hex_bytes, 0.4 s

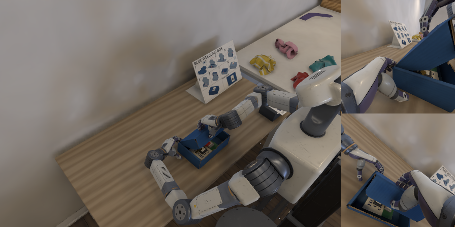R 187 993 826, -5 100 7, -68 -8 73, 46, tips 16 16 124, 21 77 125, 4 77 125, -12 77 121, -28 79 109. L 63 1123 815, 67 71 21, -2 30 -95, 86, tips 15 4 124, 21 -98 125, 4 -97 126, -12 -98 121, -27 -95 107. Base. Camera 1169, 0 72 70, 100 -1 0

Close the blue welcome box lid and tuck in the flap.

8036ED90C5297FC7FAAC87FA80E8017F48038088008008008008008008008008008018058007FF80A802187800800800800800800800800800800800800800800800800800800
